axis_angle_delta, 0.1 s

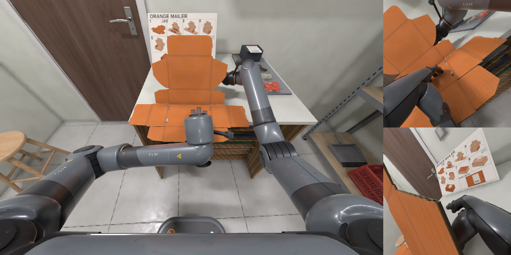R 720 -48 878, -23 91 -34, 97 23 -2, 96, tips 16 -13 122, 29 106 124, 6 109 124, -18 108 121. L 472 -42 787, 12 -2 -99, -99 2 -12, 96, tips 17 37 106, 32 -132 105, 6 -137 104, -21 -132 104. Base. Head 0 50. Camera 127 0 1228, 64 0 -77, 0 -100 0

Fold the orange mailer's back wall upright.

right position: -1.2 0.4 0.1; rotation: -0.98 -0.09 -0.18 5.6; thumb: 0.3 -0.6 -0.1; index: 0.0 0.2 0.0; middle: 0.0 0.1 0.0; ring: 0.0 0.0 0.0
left position: -0.1 0.1 -0.8; rotation: 0.01 1.00 0.03 3.0; gripper: 9.6; thumb: 0.0 0.0 0.0; index: -0.1 0.4 0.3; middle: 0.0 1.3 0.8; ring: 0.0 0.2 0.2
base: 0.0 0.0 0.0
head: -0.1 0.0
